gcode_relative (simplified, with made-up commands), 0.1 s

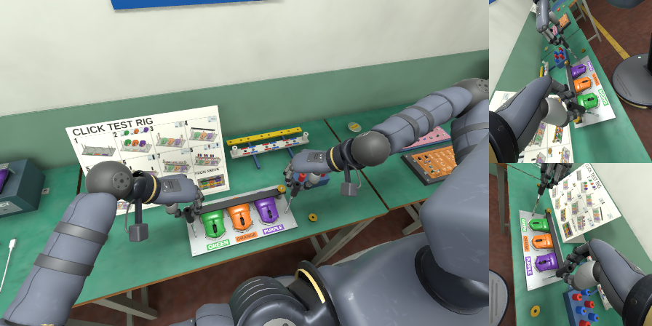R 351 15 187, 1 2 -100, 64 77 2, 12, tips 14 32 124, 24 60 125, 6 58 125, -11 43 56, -22 42 51. L 350 317 188, 2 -1 -100, -17 98 -2, 12, tips 15 -32 124, 24 -58 125, 6 -59 125, -10 -43 56, -22 -42 51. Base. Camera 64 280 742, 57 -21 -79, -29 -96 5

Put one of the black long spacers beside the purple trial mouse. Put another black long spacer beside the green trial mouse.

T1 G91 G1 X0.6 Y0.2 Z-1.6 A0.0 B0.0 C0.0 S0.0
T2 G91 G1 X-0.3 Y-0.3 Z-1.8 A-0.2 B-0.3 C0.0 S0.0
